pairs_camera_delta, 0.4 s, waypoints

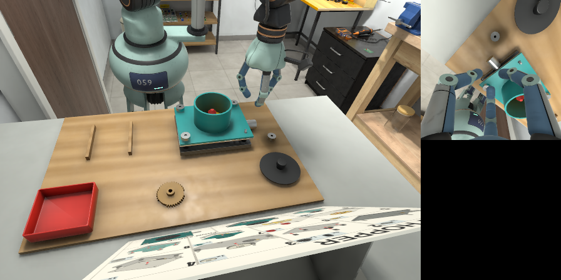R 122 -116 616, -5 71 71, -87 32 -38, 34, tips 0 -26 147, 22 12 146, -22 12 147. Base. Camera 470, 5 -70 -71

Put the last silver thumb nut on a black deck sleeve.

position x=+38 y=+38 z=-9 rotation rx=+1.9 ry=-32.7 rz=-32.9 grip=+1 thumb thumb_x=+0 thumb_y=+1 thumb_z=+0 index index_x=+0 index_y=+0 index_z=+0 middle middle_x=+0 middle_y=+0 middle_z=+0 | base forward=+0 left=+0 turn_left=+0.0
